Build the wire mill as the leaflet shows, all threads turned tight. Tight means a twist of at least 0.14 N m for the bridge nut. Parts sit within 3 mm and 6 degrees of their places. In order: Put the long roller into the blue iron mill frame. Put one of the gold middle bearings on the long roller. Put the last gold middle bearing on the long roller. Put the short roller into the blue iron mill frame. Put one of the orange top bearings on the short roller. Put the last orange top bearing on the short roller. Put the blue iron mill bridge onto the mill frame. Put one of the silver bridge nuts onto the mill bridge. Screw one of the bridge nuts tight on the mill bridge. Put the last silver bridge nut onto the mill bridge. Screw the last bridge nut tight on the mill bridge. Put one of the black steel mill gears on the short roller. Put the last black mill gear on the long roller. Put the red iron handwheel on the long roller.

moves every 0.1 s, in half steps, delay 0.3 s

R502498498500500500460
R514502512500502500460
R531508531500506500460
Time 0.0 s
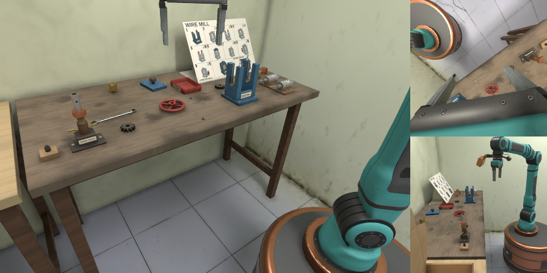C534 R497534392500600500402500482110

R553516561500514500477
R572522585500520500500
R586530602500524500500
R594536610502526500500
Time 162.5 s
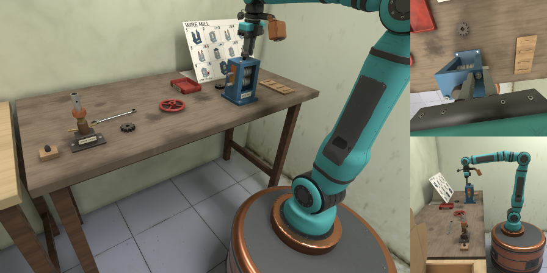C534 R551571511500600500573500568021

R500498498500352500500
R500498498500352500500
R500498498500352500500
R502498498502352500500
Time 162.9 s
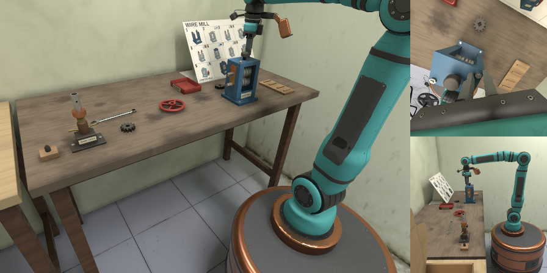C534 R551571511500600500511500599021

R502498498502352500500
R502498498502352500500
R502498498500352500500
R500498498500352500500
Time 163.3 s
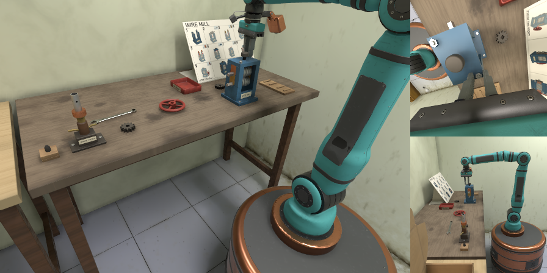C534 R551571511500600500434500575021

R500498498500352500500
R500498498500352500500
R502498498500352500500
R502498500500352500500
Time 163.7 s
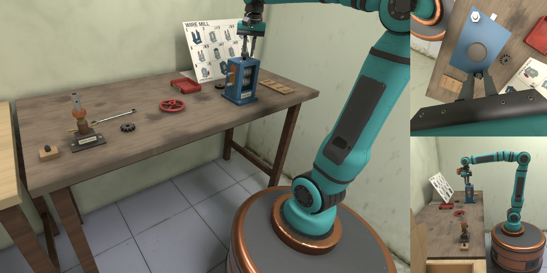C534 R551571511501600500400501502021

R502498500500352500500
R502498498500352500500
R502498498498352500500
R502496498498352500500
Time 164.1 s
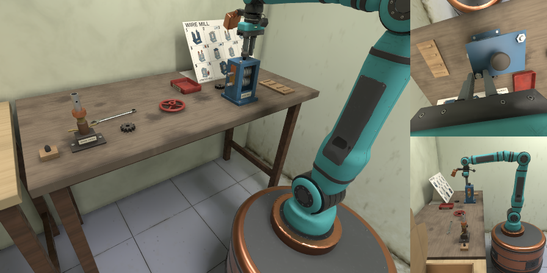C534 R551571511501600500431501427021

R502498498498352500500
R500498498498352500500
R500498498498352500500
R500498498498354500500
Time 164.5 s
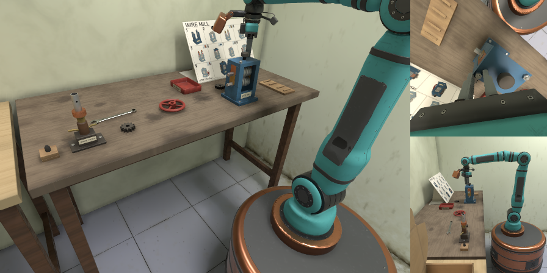C534 R551571511501600500508500400021

R502498500500364500500
R502498498500404500500
R502498498500446500500
hold
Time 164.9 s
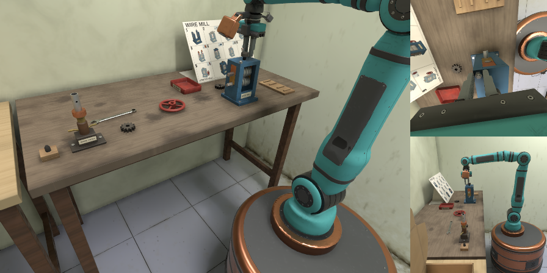C534 R551571511500600500579500438021

hold
hold
R500496498500502500479
hold
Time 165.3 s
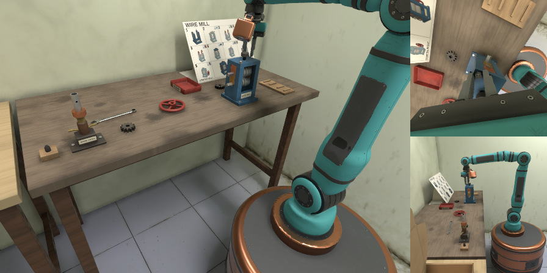C534 R551571511500600500594500467021

R500496500500510500500
R500496498500548500500
R500496498500592500500
R500496498500628500500
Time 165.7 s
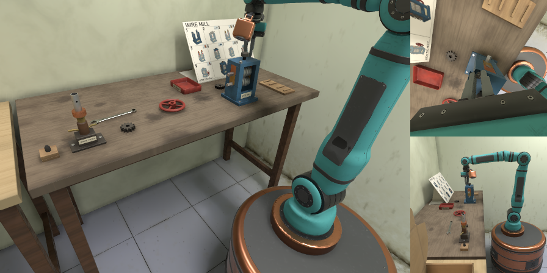C534 R551571511500600500594500466012

R500496498500642500500
R500496498500646500500
R500498498500646500500
R500498498500648500500
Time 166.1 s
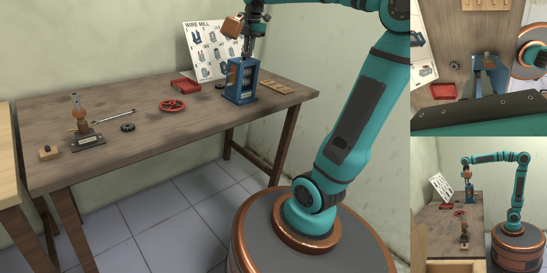C534 R551571511500600500559500419012

R500498498502648500500
R500498498502648500500
R500498498502648500500
R500498498502648500500
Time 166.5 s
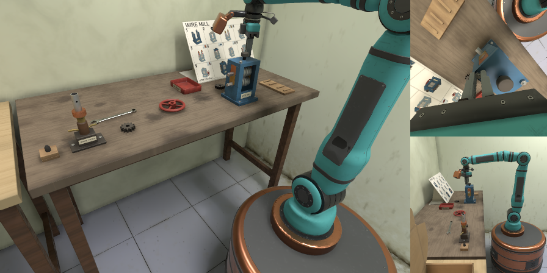C534 R551571511500600499481499402012

R500498498502648500500
R500498498502648500500
R500498498502648500500
R500498498500648498500
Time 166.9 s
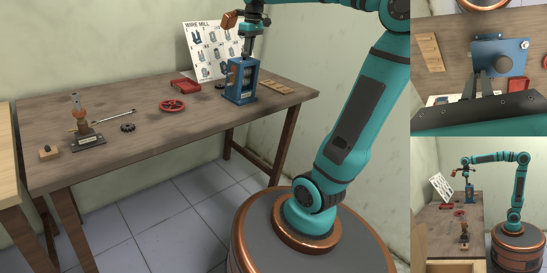C534 R551571511500600500414500448012

R500498498500648498500
R500498498500648498500
R500498498500648500500
R500498498500648500500
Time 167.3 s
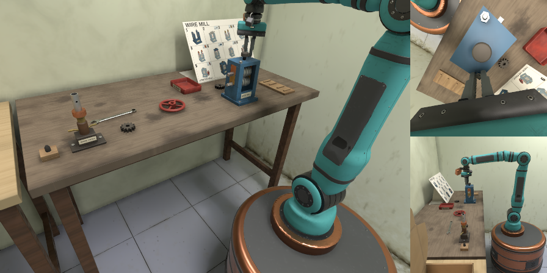C534 R551571511500600500404500528012

R500498498500648500500
R500498498500648500500
R500498498500648500500
R500498498500648500500
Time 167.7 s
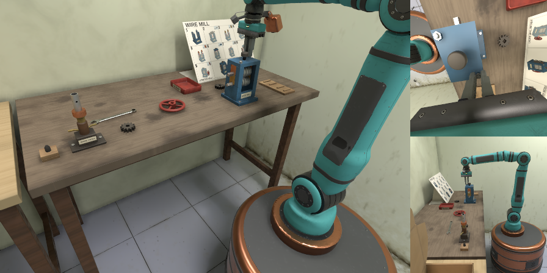C534 R551571511500600500456500590012

R500498498500648500500
R500498498500644500500
R500498498500610500500
R500498498500564500500
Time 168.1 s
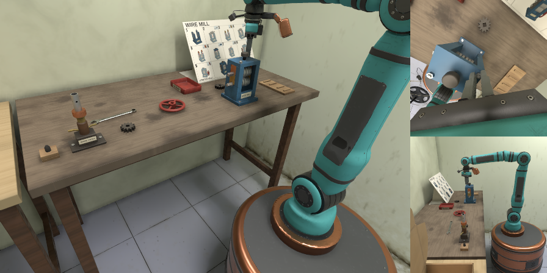C534 R551571511500600500537500593012

R500498498500526500500
hold
hold
hold
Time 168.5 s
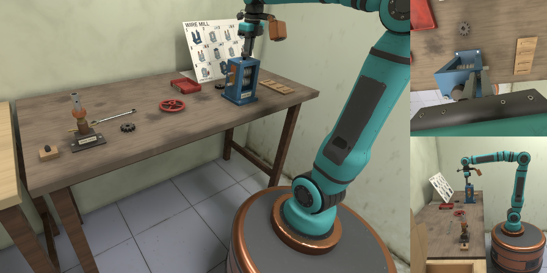C534 R551571511500600500576500565012

R500498498500500500510
R500498498500500500509
hold
hold
R502496498500482500500
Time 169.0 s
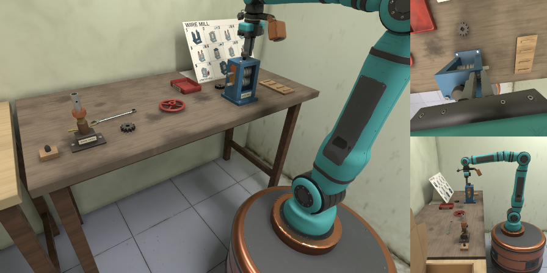C534 R551571511500600500576500564022

R502496500500440500500
R502496500500398500500
R500498498500368500500
R500498498500356500500
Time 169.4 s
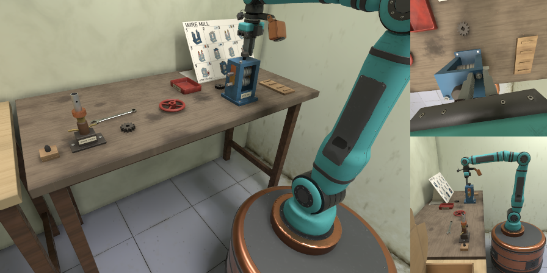C534 R551571511500600500570500571021

R500498498500352500500
R502498498500352500500
R502498498500352500500
R502498498500352500500
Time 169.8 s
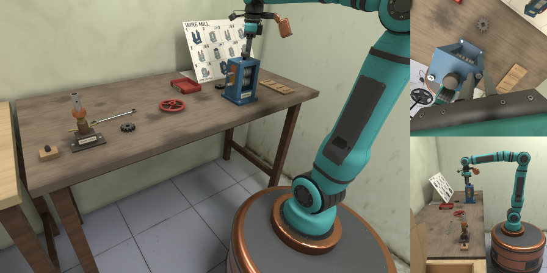C534 R551571511500600500501500600021

R502498498500352500500
R500498498500352500500
R500498498500352502500
R500498498500352502500
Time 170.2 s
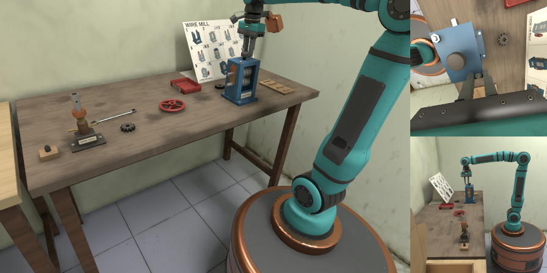C534 R551571511501600499427501568021

R502498498500352502500
R502498498500352502500
R502498498500352502500
R502498498500352502500
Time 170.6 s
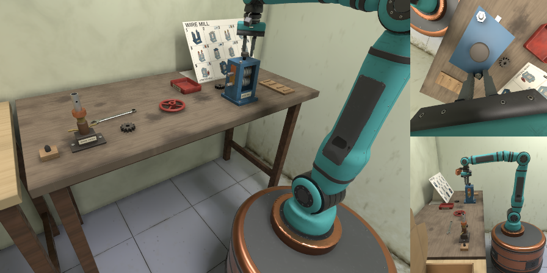C534 R551571511501600499400501492021

R502496498500352502500
R502496498500352500500
R500498498500352500500
R500498500500352500500
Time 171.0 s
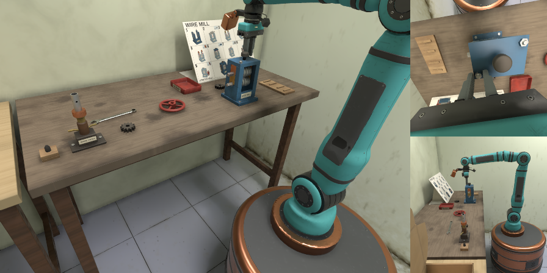C534 R551571511500600500439500421021

R500498500500352500500
R502498498498352500500
R502498498498352500500
R502498498498354500500
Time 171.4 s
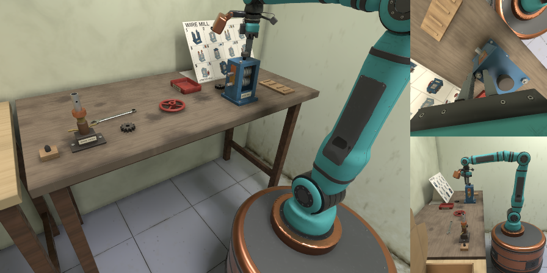C534 R551571511501600500517500402021

R502498498498364500500
R502498498500404500500
R500498498500446500500
hold
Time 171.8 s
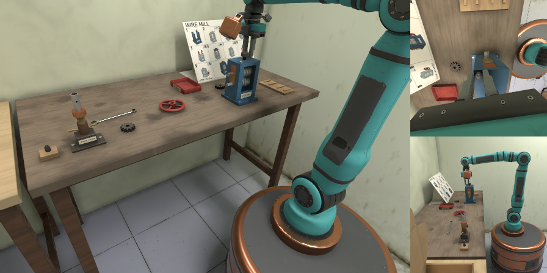C534 R551571511500600500584500445021

hold
hold
R502498498500502500479
hold
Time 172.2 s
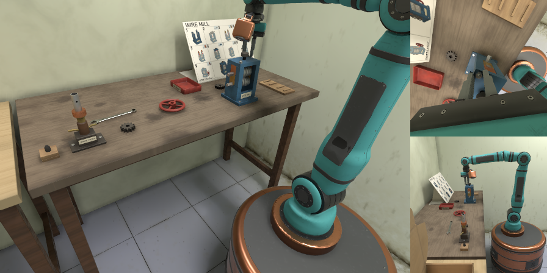C534 R551571511500600500594500467021

R502498500500508500500
R502498498500546500500
R502498498500590500500
R502498498500624500500
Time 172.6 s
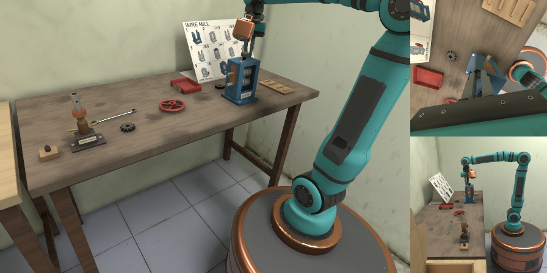C534 R551571511500600500594500465012

R502498498500638500500
R502498498500644500500
R502498498500646500500
R502498498500646500500
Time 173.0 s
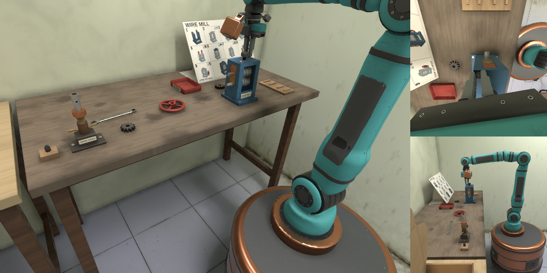C534 R551571511500600500560500420012

R502498498500646500500
R502498498500644500500
R502498498500644500500
R502498498500646500500
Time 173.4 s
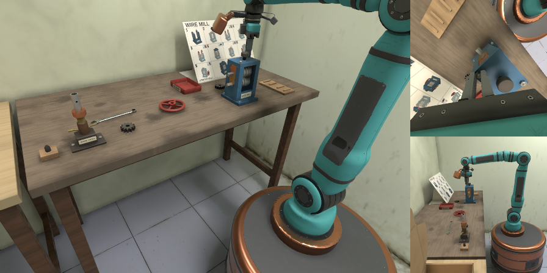C534 R551571511500600500483500402012

R502498498500646500500
R502498498500646500500
R502498498500646498500
R502498498500646498500
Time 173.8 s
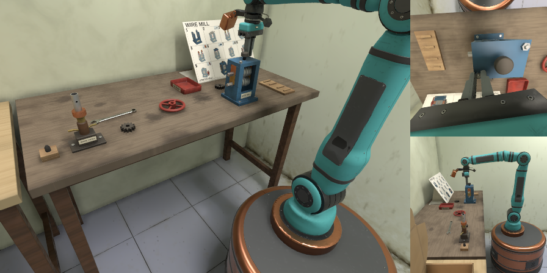C534 R551571511500600500416500445012

R502498498500646498500
R502498498500644498500
R502498498500644498500
R502498498500644498500
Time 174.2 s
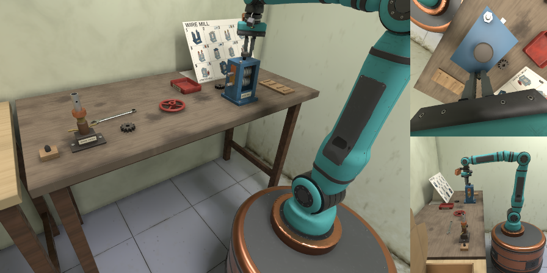C534 R551571511500600500403500524012

R502498498500646500500
R502498498500638500500
R502498498500602500500
hold
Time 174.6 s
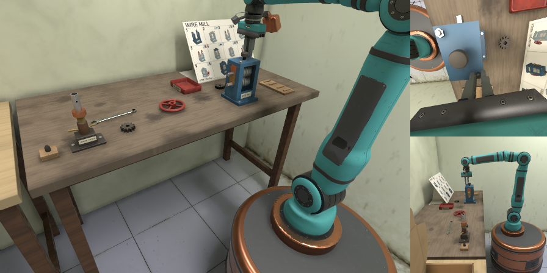C534 R551571511500600500450500587012

R500498498498524500500
R500498498500510500500
hold
hold
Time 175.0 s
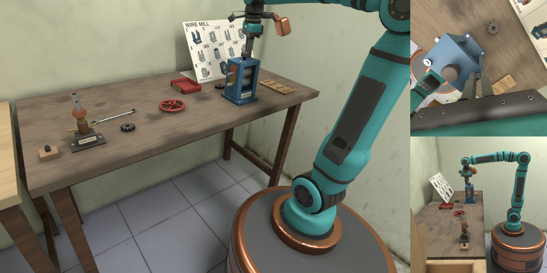C534 R551571511500600500490500600013

hold
R500498498500504500514
hold
hold
hold
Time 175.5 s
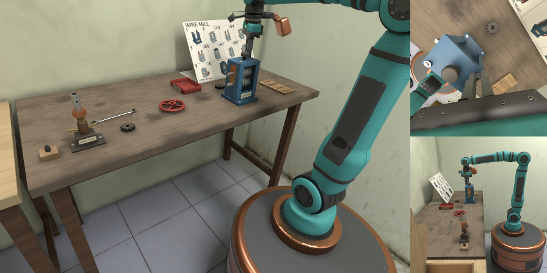C534 R551571511500600500492500600013

hold
hold
R496472494500498502500
R484448486
R453440463500494506500
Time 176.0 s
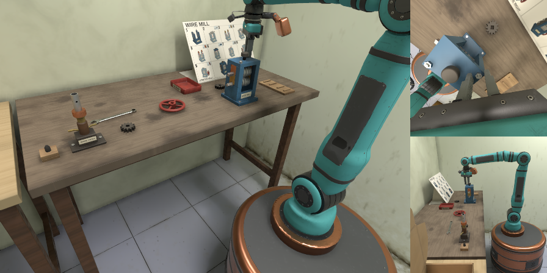C534 R551571511500600500493500600027

R423450440498492508540
R394470418498488510540
R370484393496488512533
R368500395496488512500
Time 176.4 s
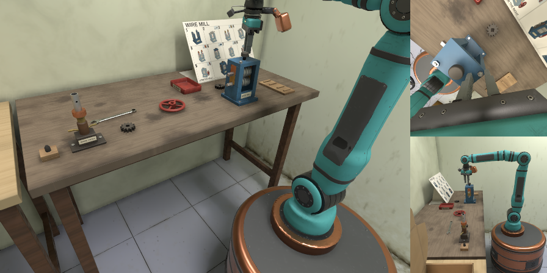C534 R547565509499600500491500600025

R370512401496488514500
R372516403496488514500
R372518401496488514500
R372520401496488514500
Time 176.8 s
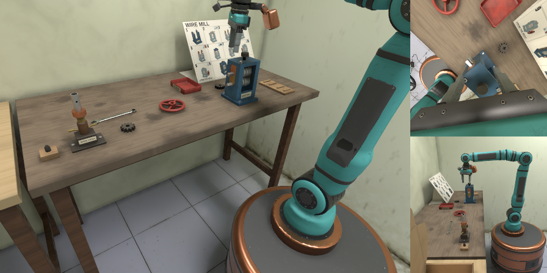C534 R528562494494600499485500599068

R372524399496488514500
R372526401496486514500
R372528401496486512500
R372530401496486512500
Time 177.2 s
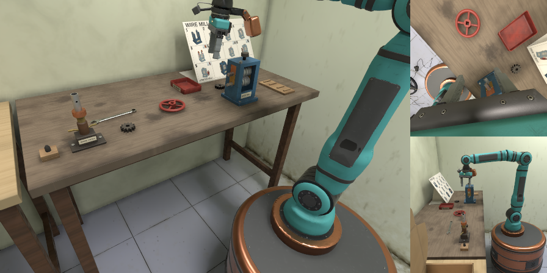C534 R508566478487599497478500598068

R372532401496488512500
R374536401496488512500
R374540401494488514500
R376544401494488514500
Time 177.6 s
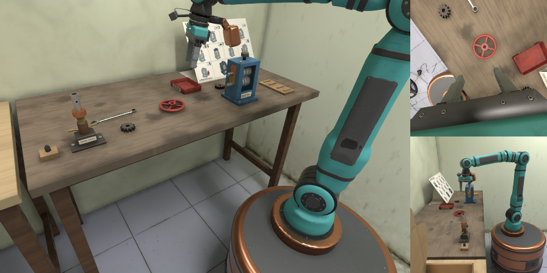C534 R487570462481598495471500596068

R378550405494488512500
R380556407494488512500
R384566408494488512500
R394576416494488512500
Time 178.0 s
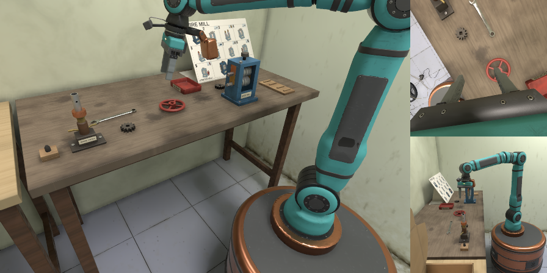C534 R467577447475596491465500594068

R408584426494488512500
R431588443496490510500
R451588461496492508500
R474580477498494506500
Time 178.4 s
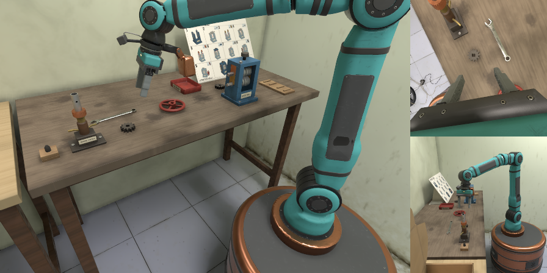C534 R448588432470595486459500591068

R488568490498496504500
R498544496
hold
hold
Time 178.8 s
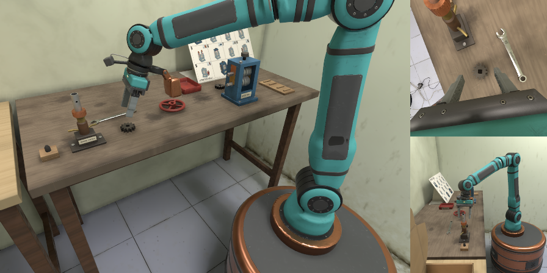C534 R440602426467593483455500589068

R502500498
hold
hold
hold
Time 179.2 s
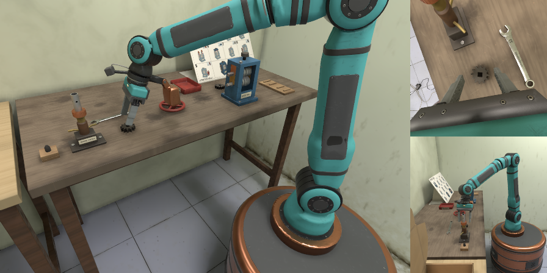C534 R440606426467593483454500589068

R502512500
R502528500
R502544500
R502546500
R502534500
hold
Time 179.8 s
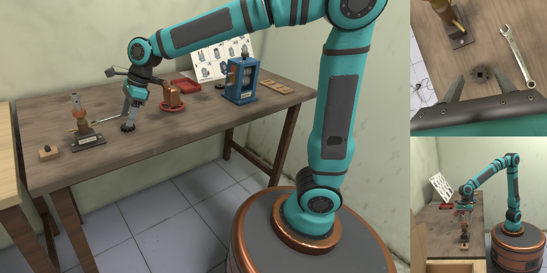C534 R440609426467593483454500589068

hold
R502498498500500500460
R502498498500500500460
R502498498500500500460
